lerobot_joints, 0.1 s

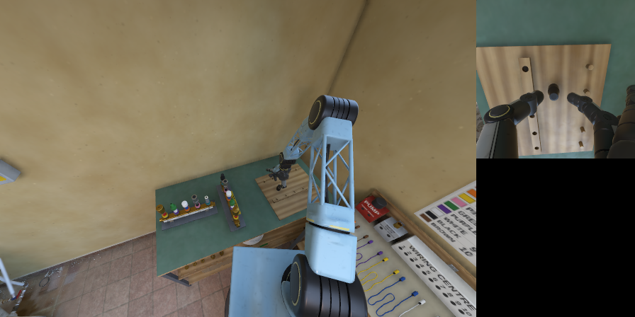R joints 11 59 7 102 -15 17 -14, 710 -52 117, 4 2 -100, 93 37 5, 44, tips 0 -35 176, 30 124 157, 0 32 178, -30 124 157. Torso joints 732. Base. Head 3 47. Camera 20 207 1103, 68 4 -73, 5 -100 0
{"j1.pos": 10.6, "j2.pos": 58.9, "j3.pos": 6.9, "j4.pos": 102.2, "j5.pos": -15.3, "j6.pos": 17.4, "j7.pos": -14.4, "grip.pos": 29, "thumb_x.pos": 0.0, "thumb_y.pos": -34.6, "thumb_z.pos": 176.0, "index_x.pos": 30.3, "index_y.pos": 124.4, "index_z.pos": 157.0, "middle_x.pos": 0.0, "middle_y.pos": 32.4, "middle_z.pos": 178.3, "ring_x.pos": -30.3, "ring_y.pos": 124.4, "ring_z.pos": 156.9, "t1.pos": 732.1, "forward.pos": 0.0, "left.pos": 0.0, "turn_left.pos": 0.0, "pan.pos": 3.1, "tilt.pos": 47.0}

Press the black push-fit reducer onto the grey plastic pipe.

{"j1.pos": 12.3, "j2.pos": 60.4, "j3.pos": 7.0, "j4.pos": 100.4, "j5.pos": -15.9, "j6.pos": 17.5, "j7.pos": -15.7, "grip.pos": 29, "thumb_x.pos": 0.0, "thumb_y.pos": -34.6, "thumb_z.pos": 176.0, "index_x.pos": 30.3, "index_y.pos": 124.0, "index_z.pos": 157.4, "middle_x.pos": 0.0, "middle_y.pos": 32.3, "middle_z.pos": 178.4, "ring_x.pos": -30.3, "ring_y.pos": 124.6, "ring_z.pos": 156.7, "t1.pos": 732.1, "forward.pos": 0.0, "left.pos": 0.1, "turn_left.pos": 0.0, "pan.pos": 3.1, "tilt.pos": 47.0}
